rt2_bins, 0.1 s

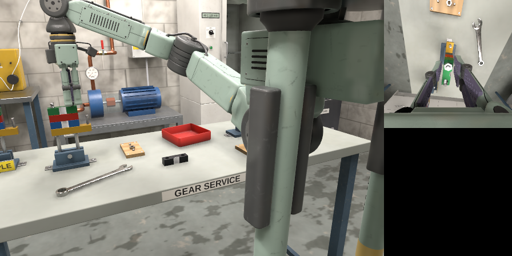R 726 303 202, 0 0 -100, -100 -4 0, 27. Base. Camera -121 381 336, 84 -46 -29, -49 -87 -2

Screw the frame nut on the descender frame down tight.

0 129 128 128 128 128 173 197 128 128 128
